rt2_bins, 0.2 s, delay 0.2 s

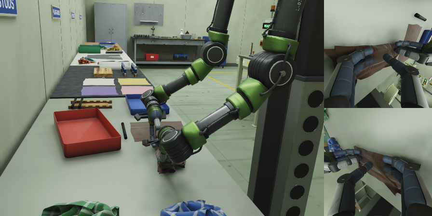R 390 -85 861, 1 67 -75, -2 -75 -67, 22, tips 0 -21 146, 12 20 147, -12 18 146. L 392 13 860, -2 -67 -74, -2 -74 67, 22, tips 0 20 145, 12 -19 147, -12 -18 146. Base. Camera 609 937 1316, -21 -93 -29, -98 21 4

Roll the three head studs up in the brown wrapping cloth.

0 133 128 128 128 128 128 208 128 128 128 128 128 128 128 128 128 134 128 128 128 128 128 207 128 128 128 128 128 128 128 127 128 128 128 128
